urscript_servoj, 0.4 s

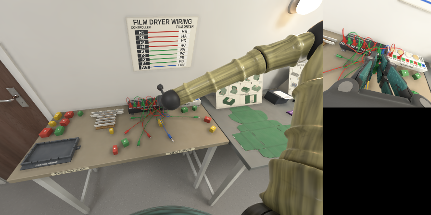R joints 136 45 40 134 41 63 109, 717 -201 188, 82 -6 -56, -8 -100 0, 12. Torso joints 598. Base. Head -17 38. Camera 133 -26 609, 75 -23 -61, -29 -96 0
servoj([2.3704, 0.7860, 0.7012, 2.3404, 0.7075, 1.0909, 1.9047])
rq_move(227)
set_torso([0.598])
set_base([0.000, 0.000, 0.0000])
set_head([-0.2945, 0.6617])

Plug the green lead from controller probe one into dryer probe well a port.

servoj([2.3052, 1.0743, 0.5650, 2.3512, 0.0688, 0.9075, 1.9166])
rq_move(255)
set_base([0.000, 0.000, 0.0001])
